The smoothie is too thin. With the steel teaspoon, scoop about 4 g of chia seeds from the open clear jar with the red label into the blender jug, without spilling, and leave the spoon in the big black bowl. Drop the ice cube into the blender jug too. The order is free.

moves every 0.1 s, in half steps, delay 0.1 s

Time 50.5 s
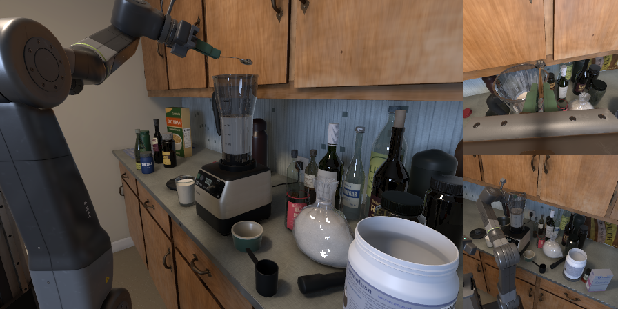C515 R490475433583537542545501411008e434491325

R475502544498500506500
R478506541498500506500
R482510537499502510500
R488508529504504514500
R495506522507506519500
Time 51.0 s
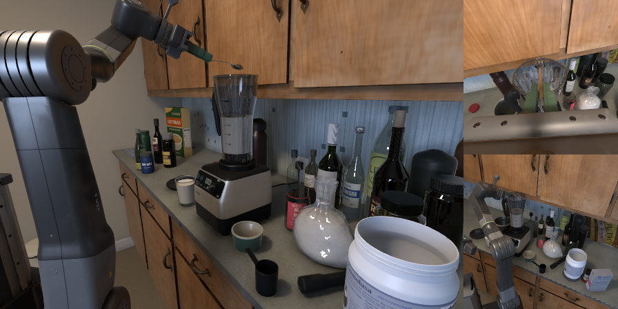C515 R484477445580543541544502410008e433491338

R498504514510508525500
R502502507513510527500
R506502502515512529500
R507502501518514528500
R507500501519514527500
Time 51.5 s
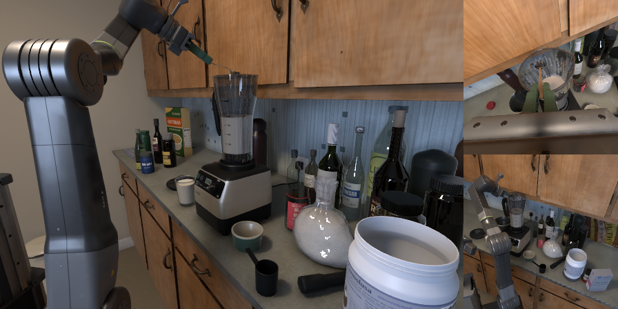C515 R484478448572557540533522408008e433492347

R507500498520516525500
R506500500523518522500
R503498500526520519500
R503496500527522518500
R503496500527522518500
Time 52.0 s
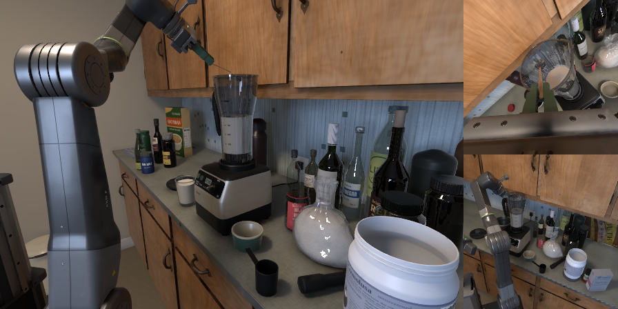C515 R485478449566563541511546412008e434492351

R503498500527522518500
R504498498527522518500
R504496498527520518500
R504496498527520518500
R503498497525522517500
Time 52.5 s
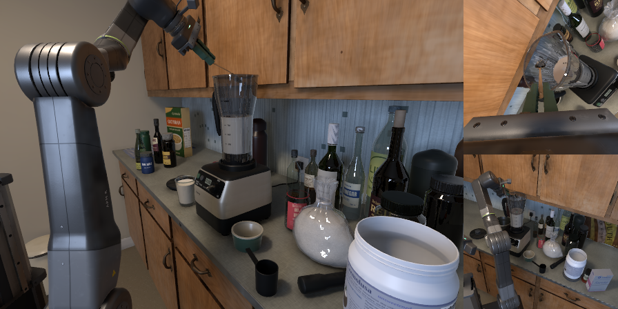C515 R486478450563564544485566426008e434492351

R503498497525522517500
R504496498527522518500
R505496497527520518500
R504498495523518517500
R504498495516514512500
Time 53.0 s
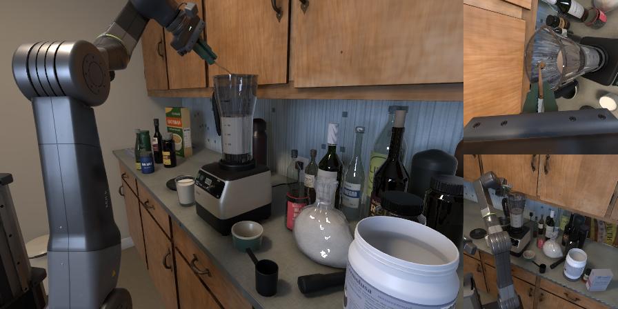C515 R486477450562563547460576449008e434492350

R503498497512510508500
hold
hold
hold
hold
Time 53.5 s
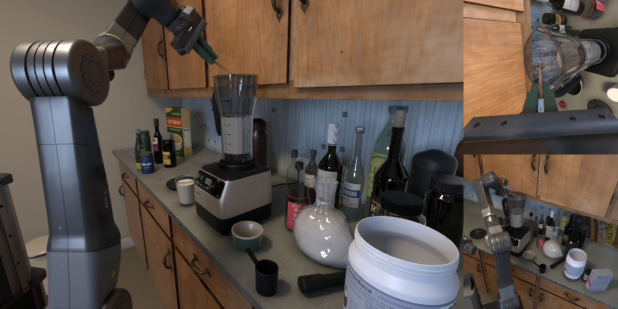C515 R487477450562563547454578457008e434492349

hold
hold
hold
hold
hold
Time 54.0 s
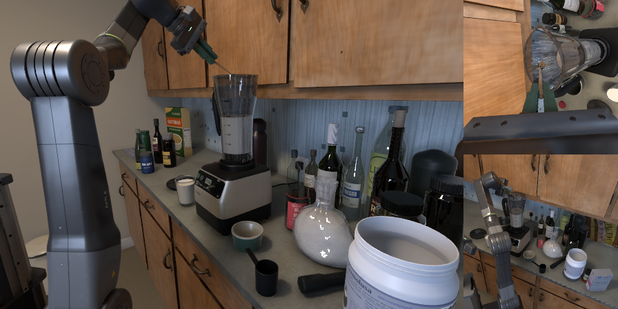C515 R487477450562563547454578457008e434492349

hold
hold
hold
hold
hold
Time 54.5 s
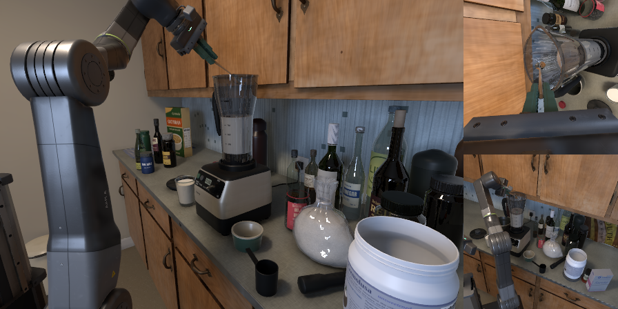C515 R487477450562563547454578457008e434492349

hold
hold
hold
hold
hold
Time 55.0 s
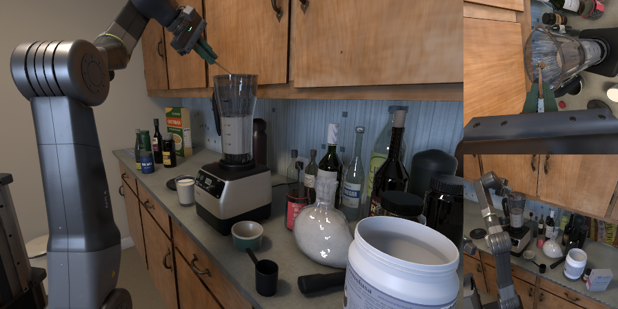C515 R487477450562563547454578457008e434492349

hold
hold
hold
hold
hold
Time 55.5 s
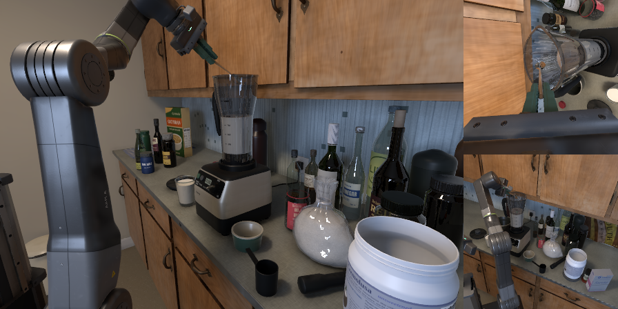C515 R487477450562563547454578457008e434492349

hold
hold
hold
hold
hold
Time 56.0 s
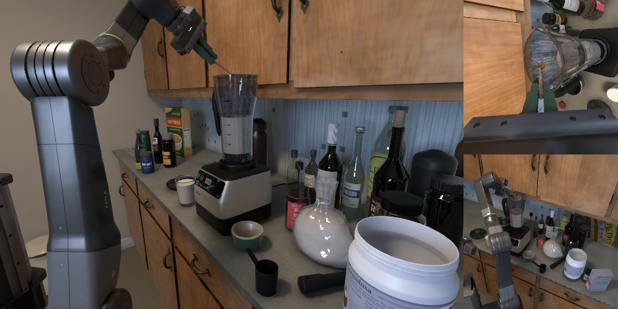C515 R487477450562563547454578457008e434492349

hold
hold
hold
hold
hold
